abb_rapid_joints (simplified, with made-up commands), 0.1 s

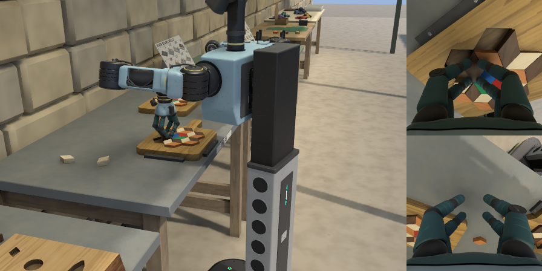R joints 67 87 -67 116 -91 91 76, 393 -389 115, 0 0 -100, -67 74 1, 31, tips 18 -24 131, 19 23 131, -19 24 131, -19 -24 131. L joints 94 23 -106 114 -92 75 -13, 358 20 52, 0 0 -100, -24 -97 0, 8, tips 19 13 130, 19 -12 130, -19 -11 129, -19 11 130. Torso joints 710. Base. Camera -699 1342 672, 52 -78 -35, -84 -55 -1
T_ROB_R: MoveAbsJ [67.1,87.3,-66.8,116.0,-90.6,90.7,76.3], v10, fine, tool0;
T_ROB_R: g_MoveTo 30.9;
T_ROB_R: Set_thumb [18.4,-23.6,131.2];
T_ROB_R: Set_index [18.6,23.5,130.9];
T_ROB_R: Set_middle [-18.6,23.7,131.1];
T_ROB_R: Set_ring [-18.6,-23.7,131.1];
T_ROB_L: MoveAbsJ [94.5,22.5,-106.0,114.0,-92.1,75.2,-12.7], v10, fine, tool0;
T_ROB_L: g_MoveTo 8.4;
T_ROB_L: Set_thumb [19.0,12.8,129.5];
T_ROB_L: Set_index [18.6,-11.8,129.6];
T_ROB_L: Set_middle [-18.6,-11.1,129.4];
T_ROB_L: Set_ring [-18.6,11.2,129.7];
Set_torso [710.4];
Set_base [0.0,0.0,0.0];

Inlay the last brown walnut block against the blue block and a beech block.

T_ROB_R: MoveAbsJ [67.1,87.3,-66.8,116.0,-90.7,90.8,76.3], v10, fine, tool0;
T_ROB_R: Set_index [18.6,23.5,130.6];
T_ROB_R: Set_middle [-18.6,23.7,131.0];
T_ROB_R: Set_ring [-18.6,-23.4,130.8];
T_ROB_L: MoveAbsJ [94.8,22.7,-105.6,114.3,-91.7,75.5,-12.6], v20, fine, tool0;
T_ROB_L: g_MoveTo 28.6;
T_ROB_L: Set_thumb [19.0,21.7,130.7];
T_ROB_L: Set_index [18.6,-23.8,131.6];
T_ROB_L: Set_middle [-18.6,-23.1,131.4];
T_ROB_L: Set_ring [-18.6,23.2,131.7];
Set_base [0.3,0.0,0.0];
